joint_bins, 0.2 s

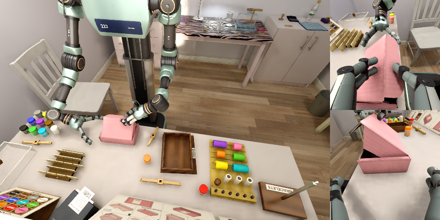R joints 14 10 47 74 -86 -30, 426 -125 34, -3 90 -43, 100 4 0, 126, tips 0 -91 136, 12 89 138, -12 89 137. L joints -10 1 97 58 -82 -8, 385 46 122, 10 -84 -54, -99 -4 -14, 30, tips 0 24 145, 12 -22 147, -12 -23 147. Torso joints 805. Base. Camera 908 347 817, -66 -10 -74, -15 99 1

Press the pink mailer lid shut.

129 120 124 122 134 127 255 128 130 129 128 127 129 128 125 129 128 128 128 128 128 128 59 128 128 128 128 128 128 128 128 128 128 128 128 128
